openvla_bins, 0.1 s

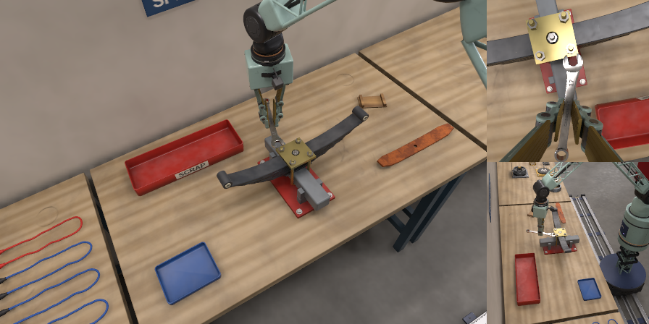R 87 -135 1094, 9 61 79, -99 16 -1, 16. Base. Camera 960, -9 -60 -79

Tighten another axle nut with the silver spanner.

128 129 126 128 127 126 0 128 128 128
